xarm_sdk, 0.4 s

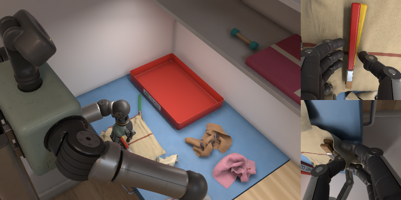R 331 5 32, 24 53 -81, -97 14 -20, 0, tips 0 -4 142, 23 -8 143, 0 9 150, -23 -7 143. L 392 96 30, 0 1 -100, 99 -12 0, 26, tips 0 23 145, 23 -21 147, 0 -21 147, -23 -21 147. Base. Camera -92 -763 1349, 41 55 -73, 81 -59 1
right.set_servo_cartesian([330.5, 5.1, 32.1, -166.2, 33.5, -90.4])
right.set_gripper_position(0)
right.move_thumb(0.0, -3.5, 142.3)
right.move_index(23.0, -7.9, 143.1)
right.move_middle(0.0, 9.4, 150.4)
right.move_ring(-23.0, -6.7, 142.9)
left.set_servo_cartesian([391.9, 96.2, 29.8, -179.8, -0.5, 83.1])
left.set_gripper_position(176)
left.move_thumb(0.0, 22.9, 145.2)
left.move_index(23.0, -20.5, 147.1)
left.move_middle(0.0, -20.9, 146.6)
left.move_ring(-23.0, -21.2, 147.0)
base.move(0.0, 0.0, 0.0)

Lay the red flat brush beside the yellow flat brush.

right.move_thumb(0.0, 6.6, 137.2)
right.move_index(23.0, -8.0, 143.1)
right.move_middle(0.0, -8.4, 142.6)
right.move_ring(-23.0, -7.0, 142.7)
left.set_servo_cartesian([392.2, 95.8, 47.4, -179.8, -0.5, 83.1])
left.set_gripper_position(178)
left.move_thumb(0.0, 23.3, 145.2)
left.move_index(23.0, -20.7, 147.1)
left.move_middle(0.0, -20.6, 146.5)
left.move_ring(-23.0, -21.3, 146.9)
